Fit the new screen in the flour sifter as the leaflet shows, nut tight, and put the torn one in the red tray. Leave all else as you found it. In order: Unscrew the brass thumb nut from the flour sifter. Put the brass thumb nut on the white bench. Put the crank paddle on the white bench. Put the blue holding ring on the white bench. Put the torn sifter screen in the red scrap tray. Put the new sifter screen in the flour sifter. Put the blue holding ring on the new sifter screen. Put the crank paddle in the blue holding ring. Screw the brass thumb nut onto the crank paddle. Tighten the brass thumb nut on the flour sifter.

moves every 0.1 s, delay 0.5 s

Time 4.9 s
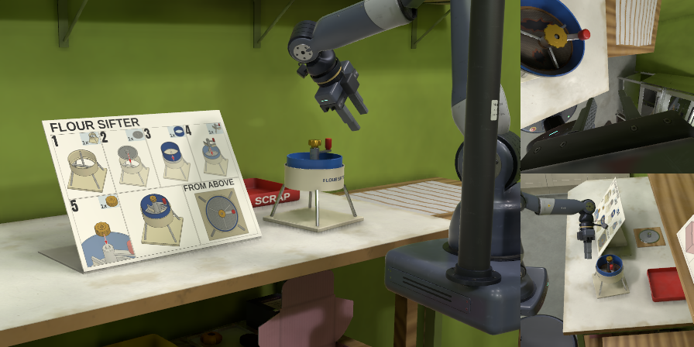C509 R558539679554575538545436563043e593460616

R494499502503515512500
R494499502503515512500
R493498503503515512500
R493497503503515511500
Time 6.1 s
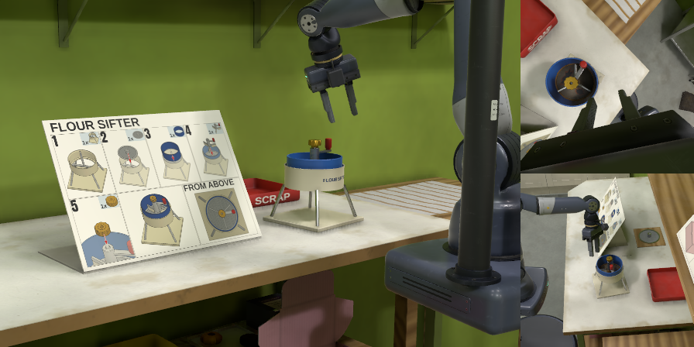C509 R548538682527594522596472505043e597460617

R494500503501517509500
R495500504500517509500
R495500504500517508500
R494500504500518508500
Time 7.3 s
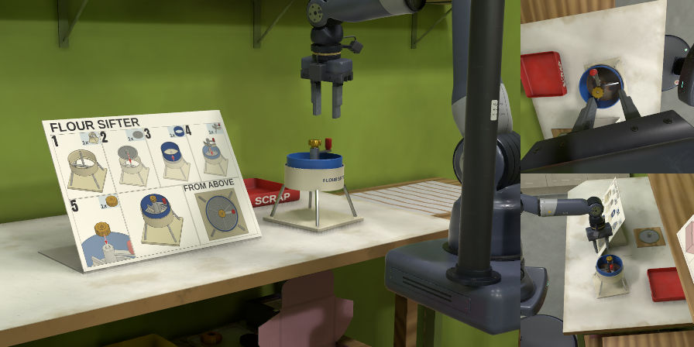C509 R539537687502599514574508433043e597460619

R498507502498518504500
R498507502498516503500
R498506502498512503500
R499504501499508502500
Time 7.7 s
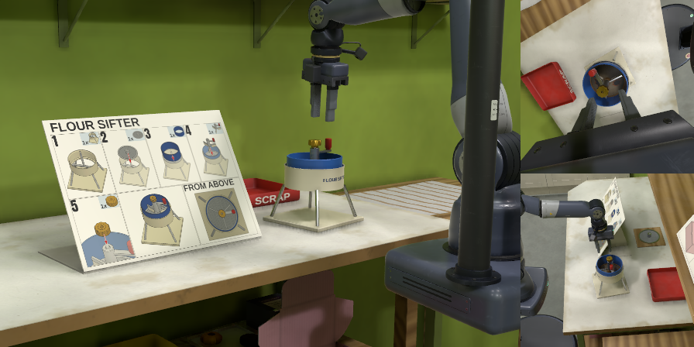C509 R537540688495599511550512414043e596461621

R501502500499504501500
hold
R501500500500500500500
hold
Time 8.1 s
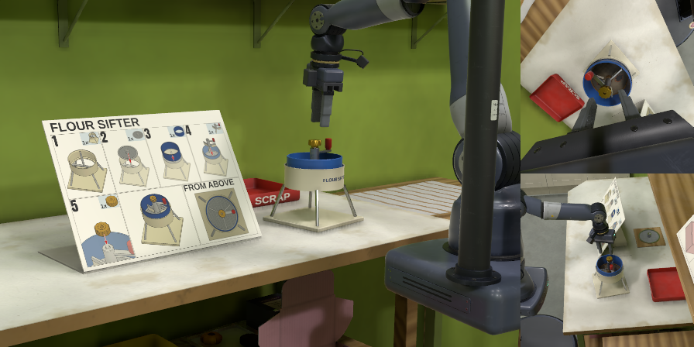C509 R536542689493599510528511405043e595461623

R500500500
R499502502497500498500
R497505504494500495500
R496513505494500494500
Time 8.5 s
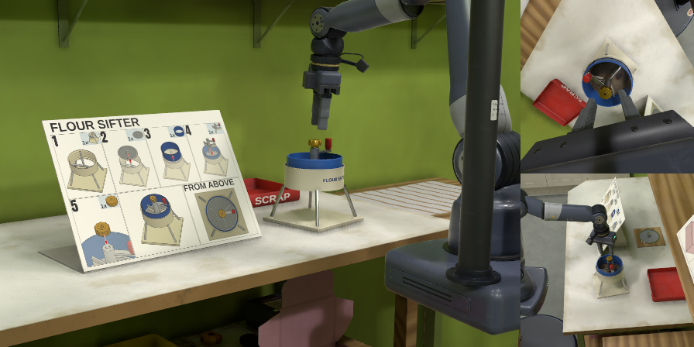C509 R536544690492599509520510403043e595461623

R497518503496500496500
R499520501497500498500
R500519500
R501512500500500500500
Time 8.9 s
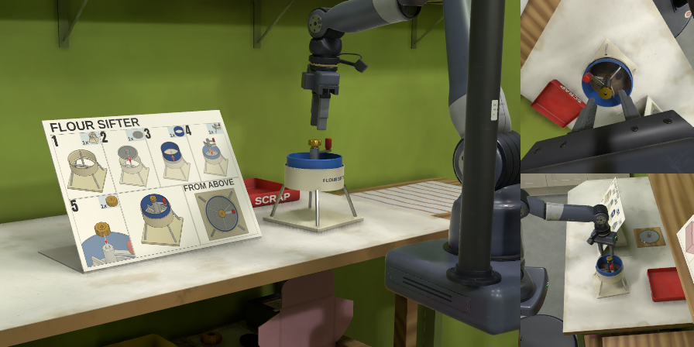C509 R535545691496600504520505402043e592463627

hold
hold
R501499500500500500460
R501500500500500500460
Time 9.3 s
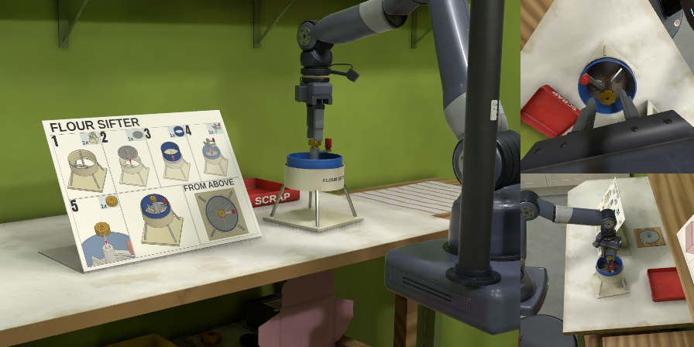C509 R534552691500600500521500402043e588465631

R501500500500500500460
hold
hold
hold
